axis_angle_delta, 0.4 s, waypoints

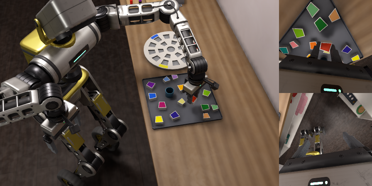R 279 -292 292, 0 0 -100, 0 -100 0, 110. L 516 227 68, 0 0 -100, -22 -98 0, 33. Base. Camera 779 -609 1172, -34 52 -78, 85 52 -3

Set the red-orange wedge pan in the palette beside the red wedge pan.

right position: 0.0 0.0 0.0
left position: -5.3 10.6 0.5; rotation: 0.00 0.01 1.00 39.6; gripper: 2.9
base: 0.0 0.0 0.0
